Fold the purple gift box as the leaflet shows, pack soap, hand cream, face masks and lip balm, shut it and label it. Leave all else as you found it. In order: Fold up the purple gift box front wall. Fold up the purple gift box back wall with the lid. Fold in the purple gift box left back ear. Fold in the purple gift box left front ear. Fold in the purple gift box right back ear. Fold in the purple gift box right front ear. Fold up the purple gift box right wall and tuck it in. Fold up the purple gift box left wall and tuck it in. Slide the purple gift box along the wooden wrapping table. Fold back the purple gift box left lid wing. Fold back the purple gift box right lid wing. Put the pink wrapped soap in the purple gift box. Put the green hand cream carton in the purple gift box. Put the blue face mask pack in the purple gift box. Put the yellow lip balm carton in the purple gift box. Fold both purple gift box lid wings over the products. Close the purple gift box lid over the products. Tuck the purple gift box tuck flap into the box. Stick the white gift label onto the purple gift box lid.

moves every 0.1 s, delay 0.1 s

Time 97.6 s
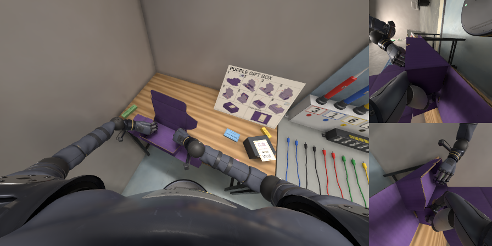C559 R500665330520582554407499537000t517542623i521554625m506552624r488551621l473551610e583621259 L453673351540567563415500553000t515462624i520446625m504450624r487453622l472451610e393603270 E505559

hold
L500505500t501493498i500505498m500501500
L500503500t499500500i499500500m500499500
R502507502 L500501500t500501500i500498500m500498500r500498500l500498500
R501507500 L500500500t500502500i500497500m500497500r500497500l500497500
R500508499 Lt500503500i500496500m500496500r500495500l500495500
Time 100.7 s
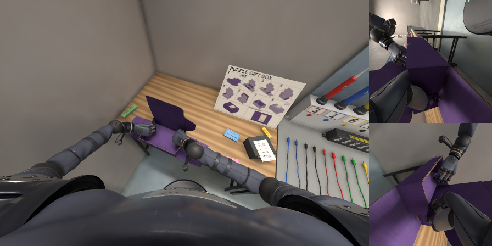C559 R499666328521581554407499537000t516542623i521554625m503552624r487550621l473551610e582622258 L452672348536566566412500548000t515464624i520450625m504453623r487453622l472451610e390602266 E505559

hold
L500508499
hold
hold
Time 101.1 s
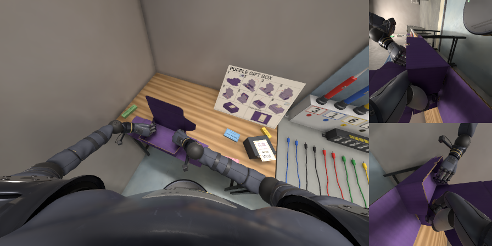C559 R499666329521581554407499537000t516542623i521554625m503552624r487550621l473551610e582622258 L451672348536567565412500548000t514464623i519450625m504453623r487453622l472451610e390602266 E505559

hold
Rt500518492i499485493m501494497r500499500
Rt500501500i500499500m500499500r500499500
Rt500499500i500501500m500501500r500502500l500502500
Rt500498500i499503500m500503500r500503500l500503500
Rt500497499i499503499m500504499r500505500l500505500
R500502501499500500500t500492500i500507500m500509500r500511500l499511500
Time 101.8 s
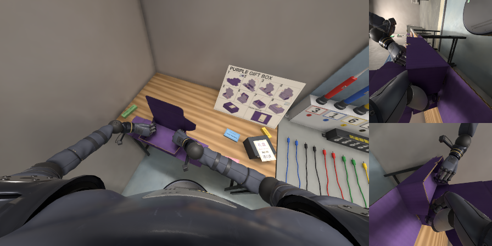C559 R499667328521582554407500537001t516540623i522557626m503554625r487552621l473553610e582622258 L451672348536567565412500548000t514464623i519450625m504453623r487453622l472451610e390602266 E505559

Rt499486501i500514500m500514501r500510500l500517500
Ri500511500r500510500l500513500
Ri500505500r500509501l501508499
R500500501
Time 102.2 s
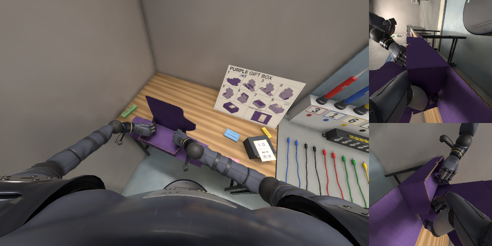C559 R499667328521582553407500537025t515528624i521569625m503567625r487564621l472569610e582622258 L451672348536567565412500548000t514464623i519450625m504453623r487453622l472451610e390602266 E505559

Rt500498500l500502500
hold
R499488499
R497466496m501500500 Lt503478492i500515493m501504498
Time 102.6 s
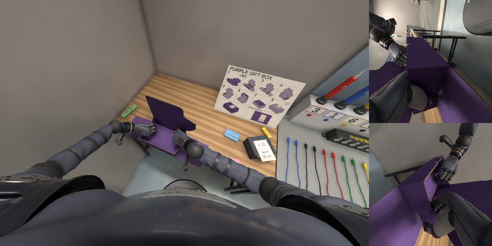C559 R499667328521582553407500537030t515525624i521569625m503569625r487570622l473572609e582622258 L451672348536567565412500548000t514464623i519450625m504453623r487453622l472451610e390602266 E505559

R499459490500506503500t500498500i500502500m501502500r500502500l500502500
R505470481500516508500e496507476
R510484474500525513500t500495500i500505500m500505500r500505500l500504500 Lt502476490i496512495m500502499
R512493470501532516500
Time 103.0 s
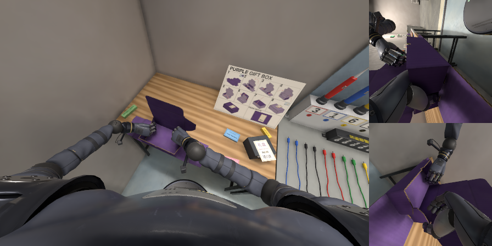C559 R500653323522583551412494547033t515523624i521571625m504571625r487571622l473574609e582623254 L452672348536566566412500548000t517466624i524452625m505454623r487453622l472451610e390602265 E505559

R514499469503534517500
R516503468506534518500e486500431
R517507468510533519500e489493434
R518511467514531519500e491488440
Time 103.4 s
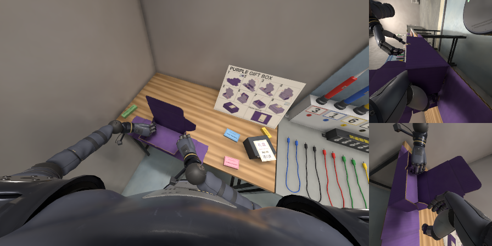C559 R506651309522587543449472582040t515519624i521574625m504574625r487575622l473576609e576626226 L451672348536566566412500548000t515464623i522450626m504453624r487453622l472451610e390602266 E505559

R517514467517530518500e492486452
R516515468518529517500e491489466
R516522471519527514500e487494480
R517534474520526510500e481500493
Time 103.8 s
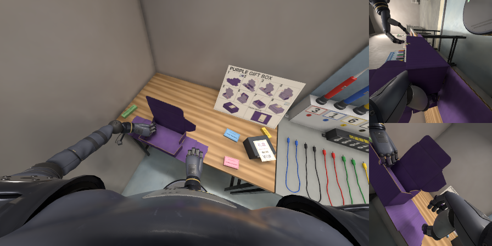C559 R514656295520582554501445583040t515519624i521575625m504575625r487575622l473577609e572621205 L451672348536567565412500548000t515464623i522450626m504453624r487453622l472451610e390602266 E505559

R513532482516519506500
R505516492508508502500
R501505499
R500502501499500500500
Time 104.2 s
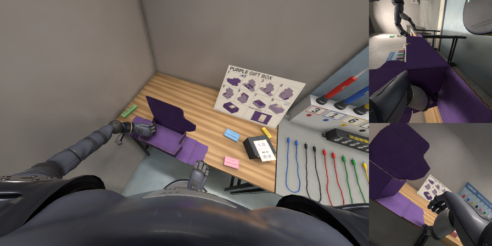C559 R520666287528571565528429565040t515519624i521575625m504575625r487575622l473577609e566621203 L451672348536567565412500548000t515464623i522450626m504453624r487453622l472451610e390602266 E505559

hold
hold
hold
R500515505500502500500
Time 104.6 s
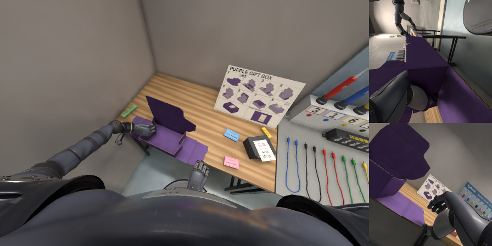C559 R520666287528571565528430565040t515519624i521575625m504575625r487575622l473577609e566621203 L451672348536567565412500548000t515464623i522450626m504453624r487453622l472451610e390602266 E505559

R500527511500504500500
R503519517
R507505518
R507494514
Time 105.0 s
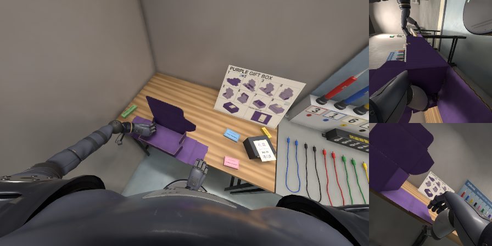C559 R521674292530571564530429564040t515519624i521575625m504575625r487575622l473577609e563623208 L451672348536567565412500548000t515464623i522450626m504453624r487453622l472451610e390602266 E505559

R504486508
R500479504
R498474503
R494469504t500502501
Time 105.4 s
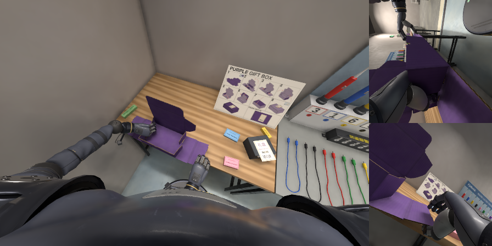C559 R522666295530571564530430564041t515518624i521575625m504575625r487575622l473577609e565623208 L451672348536567565412500548000t515464623i522450626m504453624r487453622l472451610e390602266 E505559

R490466506
R484467509
R479470511
R475473513t501503499
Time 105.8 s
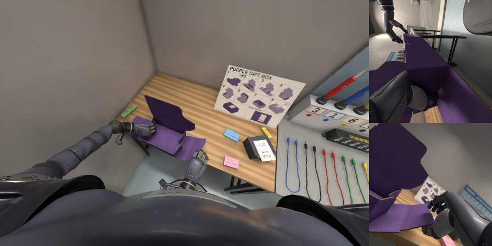C559 R517652298530571564530430564042t514518625i521575625m504575625r487575622l473577609e562622206 L451672348536566566412500548000t515464623i521450626m504453624r487453622l472451610e390602266 E505559

R472477515t501503499
R469483517e471504516
R469488517t501502500e478507527
R480493511e496509533
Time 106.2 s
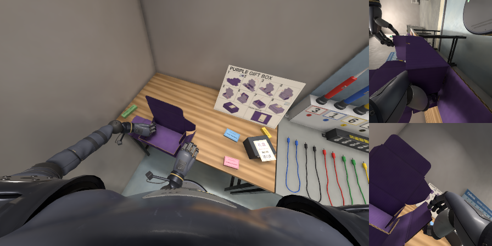C559 R504643304530571564530430564040t513520624i521575625m504575625r487575622l473577609e551624210 L451672348536567565412500548000t515464623i521450626m504453624r487453622l472451610e390602266 E505559

Rt506501500e511509535
Rt508501500e516508536 L502508498
Rt509500500e514506537
R498503503499500500500t509500501m501499500e512504537
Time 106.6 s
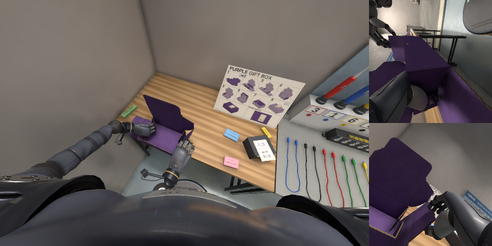C559 R501641305530571564530429564039t510521624i521575625m503575625r487575622l473577609e553627225 L451672349536566566412500548000t515464624i521450625m504453623r487453622l472451610e390602266 E505559

Rt510500501e510502538
R494502507498500501500t510495501i500504500m501504500r500504500l500505500e503500535
R482499516493500503500t509494500m501505500e486498526
R472499524487499506500t508493500i500505500m502506500r500505500l500505500e476497526
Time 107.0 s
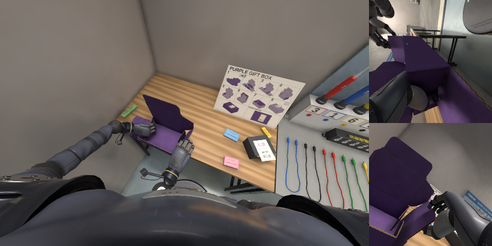C559 R500641306530572562531431565044t515518624i521577625m503577625r487577622l473579610e557628240 L450672349536566566412499548000t515465624i521451625m504453623r487453622l472451610e389602266 E505559

R471503527482495509500t507493500i500505500m502506501r500505500l500504500e483495531
R475507526478491511500t506492500i499506500m503505501r500505500l500505500e495494535
R478512525475487513500t506492500i499505500m507502501r501505500e505493538
R482514523476486512500m510496501l500503500e509494531
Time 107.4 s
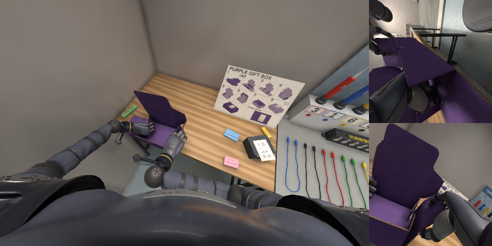C559 R490641314515589544535454582065t517508624i522584625m496592624r487583622l473586610e551627253 L449671351535565568412499547001t516471625i521454624m504455622r487453622l472451610e390602267 E505559

R486514516483490507500t504496500i499501500m511496501e505496516
Rt501507500i500496500m510495502r500499499l500499500
Rt501518499i500490500m509491502r500501499l500500499
R488510506493494498500t503531496i500485499m509487502r500501500l500501500
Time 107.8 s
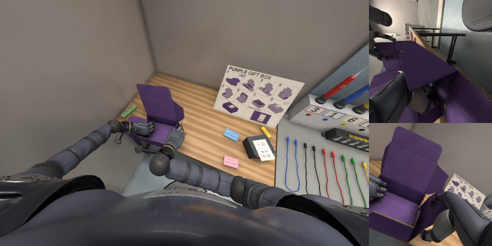C559 R488643317503594533533468589068t514508624i521584625m496598624r487584622l473587610e554625260 L449671351535565568412498547006t516477626i521457623m504455622r487453622l472451610e389602267 E505559

Rt502530494i499485498m506487500
Rt498513497i499495499m504489499
R502499501t497506499i500497500r500491500l500489500
Rt496499501i500501501m504491500r500490500l500489500
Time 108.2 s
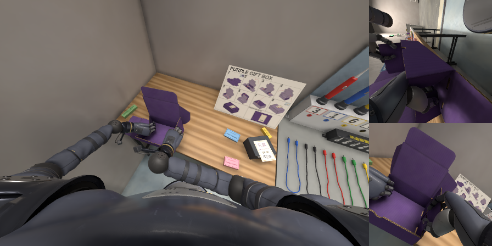C559 R486645317504596528530472591035t520530622i521570624m500590625r487585622l472588610e553625260 L451672349535566567412499547004t516473625i521454624m504455622r487453622l472451610e390602265 E505559

Rt496497501i500502500m504493500 L503510496
Rt496498501i500503500
Rt496497500i500503500m504495500
R500500500t496497501i500503501
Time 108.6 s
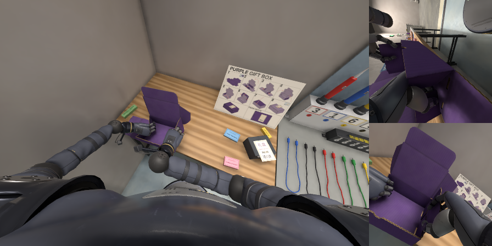C559 R487645317504596528530472591040t519525624i521572625m501588625r487576622l472578609e553625260 L451672349535566567412499547004t516473625i521454624m504455622r487453622l472451610e390602265 E505559

R505499498501498504500t496497501i500503501
R511498496502498507500t496497500m503497500
R514496495503499508500
R514493494503499508500i500501500 L502510496
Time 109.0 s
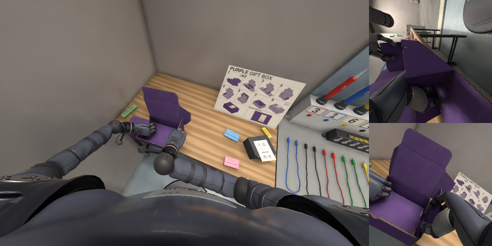C559 R490644316498595530531472591044t520521624i521575626m501586626r487576622l472578609e558625258 L451672349536566566412500547003t515473625i521454624m504455622r487453622l472451610e390602265 E505559

R513488495503499507500t495499500
R512483495503499506500m502499500
R511479493502498505500t495497500i500502500m502498500r500501500l500502500
R512478491501498503500t495498500m502496500r500502500e513499499
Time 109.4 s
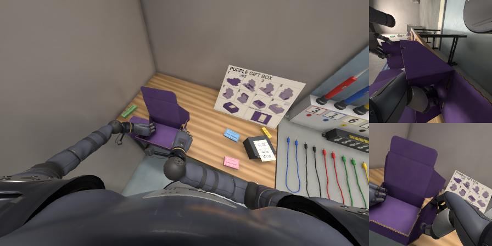C559 R495638313487593534535472589047t520518624i521576626m502585626r487576622l472578609e566626254 L451672349536565566412500548003t516473625i521453624m504455622r487453622l472451610e390602265 E505559

R512478491501499501500t495497500i500502500m502494500r500503500l500503500e509499501
R507485494e504499501 L502509497
R502495498
hold
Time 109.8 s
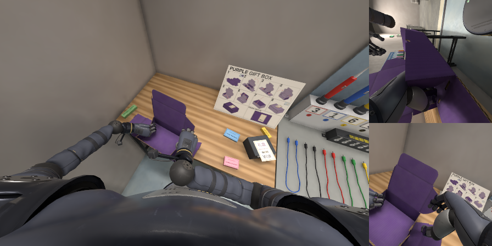C559 R498630310485592535534471589048t515515624i521578626m504579626r487579622l472581609e569626254 L451673348536567565412500548000t515466624i521452625m504454623r487453622l472451610e390602266 E505559

hold
hold
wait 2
R520505498500503501500t500498500i500502500m500502500r500502500l500502500 L501506500501498499500
R540508495500507501500 L501506499501495499500
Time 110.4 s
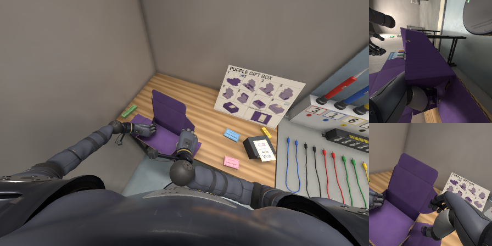C559 R499630310485592535534471590048t515515624i521578626m504579626r487579622l472581609e570626254 L451673348536567565412500548000t515466624i521452625m504454623r487453622l472451610e390602266 E505559

R547511492501507500500i500502500e541494481 L502505499501494499500
R545514490503507498500e541491482 L502505499501493499500
R538520485506506492500 L501505499501493499500
R530523481508504487500e522493474 L501505499501494500500
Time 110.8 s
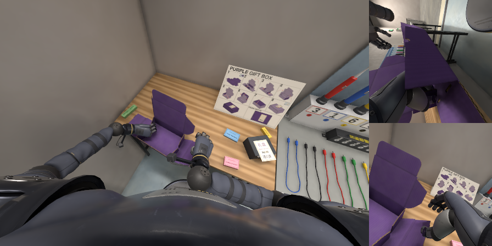C559 R518635306489592539543469585052t515514624i521580626m504580626r487581622l472583610e586623245 L451672348530566568408500540000t514465624i521452625m504453623r487453622l472451610e389602263 E505559

R516516487506502491500e510496480 L501506499501496500500i498512494m500504498
R505506496502501497500 L501508499
L501510500
L500511500501499500500
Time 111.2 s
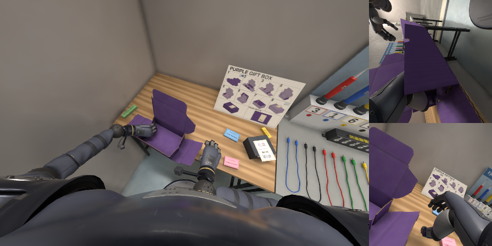C559 R526641301502589547542457580052t515513624i521580626m504580626r487581622l472583610e593621238 L452673348527566570406501535000t513465623i517452625m504452624r487453622l472451610e389603262 E505559

L500511499t505477491m501503498
hold
hold
hold
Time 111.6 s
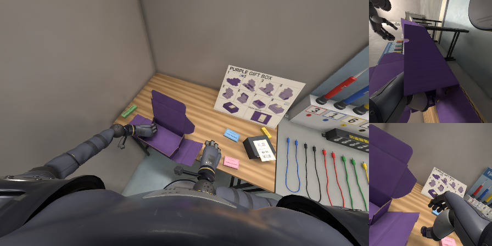C559 R526641301502589546542457580052t515513624i521580626m504580626r487581622l472583610e592621238 L451673348526568569406500535000t512464623i517451625m504452624r487453622l472451610e389602263 E505559

hold
R499500501
R493507492503504496500e483507486
R482520475508512488500e455515462
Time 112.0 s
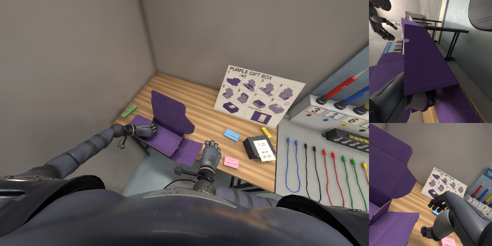C559 R526641301503588547542456579052t515513624i521580626m504581626r487581622l472583610e592621238 L451673348526568569406500535000t512464623i517451625m504451624r487453622l472451610e389602263 E505559

R474529470513514484500e442514454
R472530482517509485500e448508468
R476519498514504490500e462505491
R479499509507501496500
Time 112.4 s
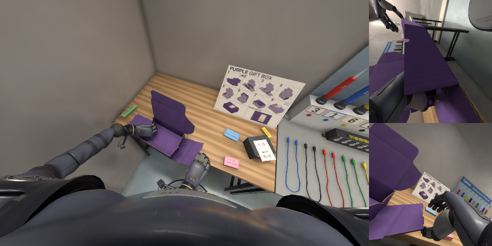C559 R517652292529574561542433561052t515513624i521580626m504581626r487581622l472583610e572626223 L452673348526568569406500535000t512463623i517450625m504451624r487453622l472451610e389602263 E505559

R480485514503500501500
R479479515503500505500 L500509499
R476479516504500507500t500498500i500502500m500501500r500502500l500502500
R475483517505500508500
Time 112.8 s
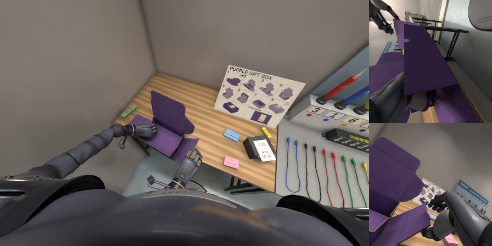C559 R508645297527570566545430556052t515513624i521580626m504581626r487581622l472583610e561628225 L451673348525568569406500535000t512463623i517450625m504451624r487453622l472451610e389602263 E505559

R474487519503499509500t500495500i500504500m500504500r500504500l500504500
R473491521499498510500e480500515
R476496521492497512500t501496500e486500523
R483501519484497514500e494500527
